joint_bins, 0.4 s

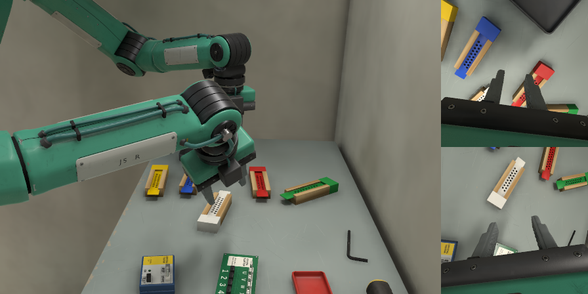R joints 42 36 -48 88 77 -72 88, 636 -159 940, 9 56 -83, 81 44 39, 54. L joints 46 20 -50 84 46 -102 -21, 629 128 923, 0 0 -100, 91 42 0, 33. Torso joints 769. Camera 667 -887 1304, -5 93 -37, 100 6 2

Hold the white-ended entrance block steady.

90 121 150 120 166 167 171 126 140 101 97 104 130 146 50 75 129
